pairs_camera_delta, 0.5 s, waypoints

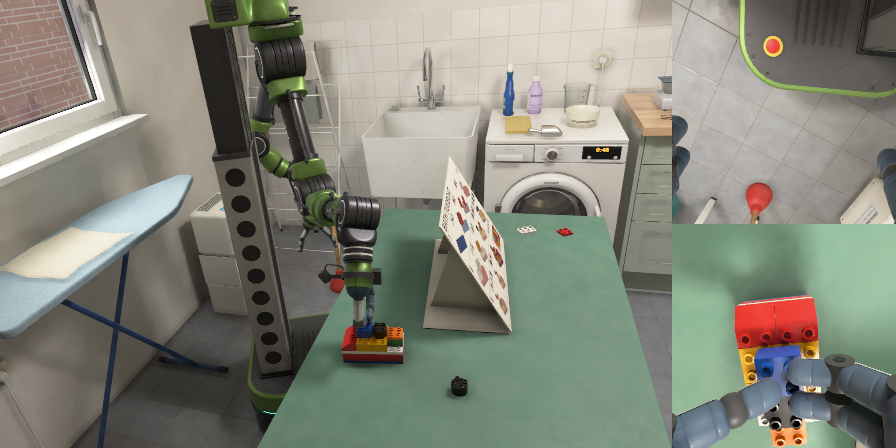R 59 210 1067, 11 89 45, 16 -46 87, 3, tips 0 -10 128, 12 10 130, -12 10 130. L -76 93 2115, 15 89 44, -99 17 -1, 126, tips 0 75 145, 12 -74 147, -12 -74 147. Base. Camera 1627, -11 -89 -44

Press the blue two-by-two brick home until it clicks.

R: position x=+2 y=+21 z=+12 grip=+2 thumb thumb_x=+0 thumb_y=-1 thumb_z=+1 index index_x=+0 index_y=+1 index_z=+1 middle middle_x=+0 middle_y=+1 middle_z=+1 | L: position x=+0 y=+0 z=+1 index index_x=+0 index_y=+0 index_z=+0 middle middle_x=+0 middle_y=+0 middle_z=+0 | base forward=+0 left=+0 turn_left=+0.0
